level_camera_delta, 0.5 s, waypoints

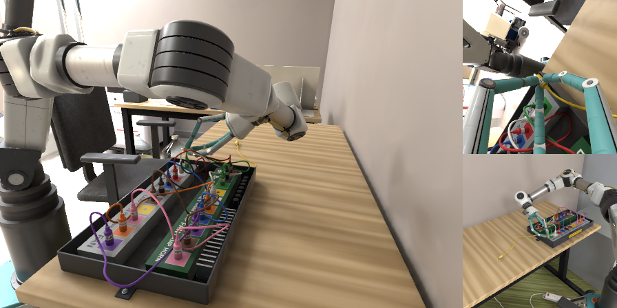R -112 271 745, -83 53 20, 51 85 -13, 9, tips 0 -8 198, 12 5 199, -10 5 199. Base. Camera 346, 1 36 93, 100 -2 0

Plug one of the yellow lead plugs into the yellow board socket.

R500524500500500500497t500497500i498499499m501500499 B500500500
